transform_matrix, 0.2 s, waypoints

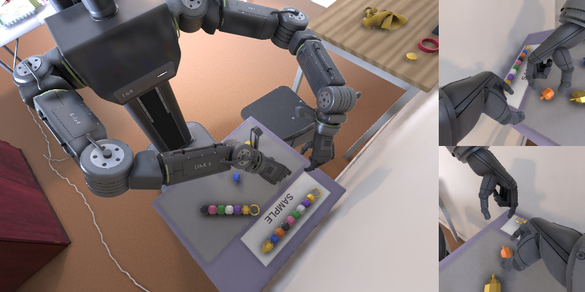R 524 203 42, -15 45 -88, 95 30 -1, 27, tips 13 12 104, 12 66 106, 5 36 62, -8 34 55, -18 33 49. L 559 269 67, -17 -18 -97, -86 51 5, 26, tips 13 -12 105, 13 -66 106, 5 -37 62, -9 -34 55, -18 -33 50. Base. Camera 660 -50 711, -42 19 -89, 57 82 -9
right matrix: -0.265 0.952 -0.150 0.524 0.841 0.305 0.447 0.203 0.472 -0.007 -0.882 0.042; gripper: 0.027; thumb: 0.013 0.012 0.104; index: 0.012 0.066 0.106; middle: 0.005 0.036 0.062; ring: -0.008 0.034 0.055; little: -0.018 0.033 0.049
left matrix: -0.486 -0.857 -0.169 0.559 -0.839 0.512 -0.183 0.269 0.244 0.053 -0.968 0.067; gripper: 0.026; thumb: 0.013 -0.012 0.105; index: 0.013 -0.066 0.106; middle: 0.005 -0.037 0.062; ring: -0.009 -0.034 0.055; little: -0.018 -0.033 0.050
base: 0.000 0.000 0.000

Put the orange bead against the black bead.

right matrix: -0.267 0.953 -0.146 0.525 0.839 0.304 0.452 0.204 0.475 -0.002 -0.880 0.042; little: -0.018 0.033 0.050
left matrix: -0.487 -0.856 -0.170 0.560 -0.838 0.514 -0.185 0.269 0.246 0.052 -0.968 0.067; gripper: 0.027; index: 0.013 -0.067 0.106; ring: -0.009 -0.035 0.055
